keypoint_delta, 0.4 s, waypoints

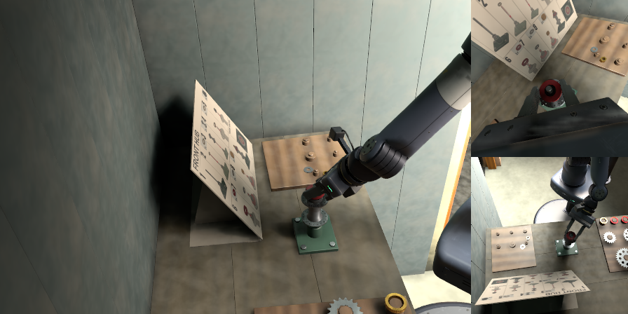R 116 766 841, -51 73 45, 66 0 75, 43. Camera 1727, -6 62 79, 100 9 0

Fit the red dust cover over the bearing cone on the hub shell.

R500505500506500509494500493
